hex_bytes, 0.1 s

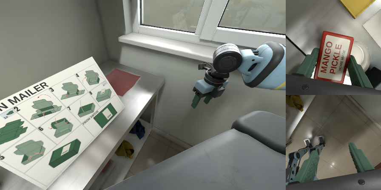R 254 369 319, -1 100 -1, 93 1 37, 60. L -569 358 26, -2 95 31, 100 0 6, 55. Base. Head -22 45. Camera 1393, 0 71 71, 100 0 0

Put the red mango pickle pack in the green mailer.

8008008008008008007456F78357AE83F80572693E800800800800800
